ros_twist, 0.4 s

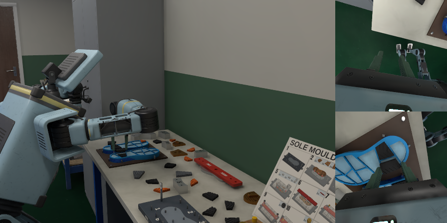R 419 -107 54, -1 0 -100, -88 47 1, 53. L 362 250 124, 0 0 -100, -28 -96 0, 44. Base. Camera -440 -1464 584, 64 74 -21, 75 -66 -1

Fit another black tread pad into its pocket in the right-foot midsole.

right_twist: {linear: {x: -0.001, y: 0.000, z: -0.014}, angular: {x: 0.00, y: 0.00, z: 0.00}}
right_gripper: {position: 0.048}
left_twist: {linear: {x: 0.000, y: 0.000, z: 0.000}, angular: {x: 0.00, y: 0.00, z: 0.00}}
left_gripper: {position: 0.044}
cmd_vel: {linear: {x: 0.000, y: 0.000}, angular: {z: 0.000}}
